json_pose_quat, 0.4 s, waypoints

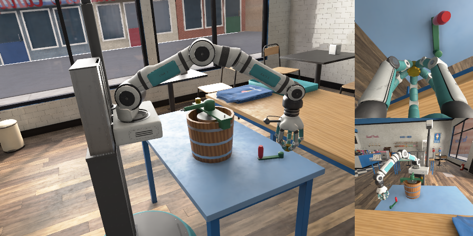R 697 -218 828, -3 2 -100, 97 24 -3, 21, tips 0 -18 146, 18 -5 146, 11 15 146, -11 15 146, -18 -6 146. Base. Camera 38 -1109 1412, 18 91 -37, 97 -23 -10
{"arm": {"position": [0.697, -0.218, 0.828], "rotation": [0.018, -0.618, -0.786, 0.005], "gripper": 0.021, "thumb": [0.000, -0.018, 0.146], "index": [0.018, -0.005, 0.146], "middle": [0.011, 0.015, 0.146], "ring": [-0.011, 0.015, 0.146], "little": [-0.018, -0.006, 0.146]}, "base": [0.000, 0.000, 0.000]}

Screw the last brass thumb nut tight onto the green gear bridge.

{"arm": {"position": [0.643, -0.192, 0.885], "rotation": [0.038, -0.377, -0.925, 0.000], "gripper": 0.006, "thumb": [0.000, -0.002, 0.137], "index": [-0.003, 0.000, 0.133], "middle": [-0.003, -0.001, 0.132], "ring": [0.002, -0.003, 0.133], "little": [0.003, 0.003, 0.132]}}
